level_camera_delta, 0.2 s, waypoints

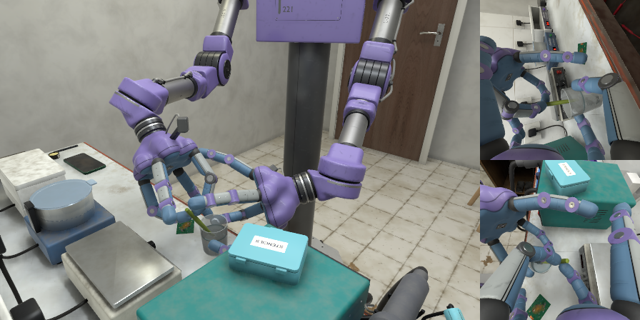R -95 365 512, 46 70 -54, -88 45 -17, 2, tips 0 -11 163, 130 0 170, 0 11 162, -130 0 170. L -65 389 545, -95 31 -5, 19 67 72, 164, tips 0 43 176, 140 0 160, 0 -140 160, -54 -2 180. Camera 1231, -1 43 90, 100 2 0

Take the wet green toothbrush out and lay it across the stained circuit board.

R500499500500500500498t500502498i502500499m500496497r503500501 L500500500500500500496t500497499i500500500m500500500r506505499
